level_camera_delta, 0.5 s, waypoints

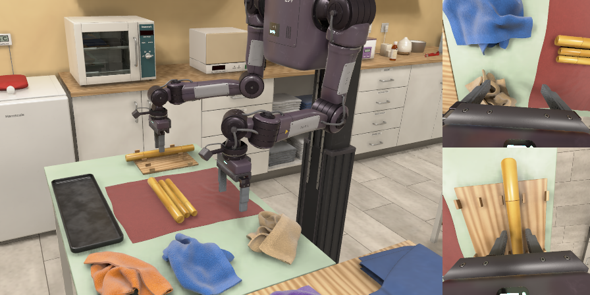R -229 634 1560, 0 100 0, -44 0 90, 39. L 43 560 1029, 0 100 0, -45 0 90, 110. Base. Camera 1482, 1 38 93, 100 -2 0

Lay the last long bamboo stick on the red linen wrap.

R500512500500500500500 L500500500500500500500 B500500500
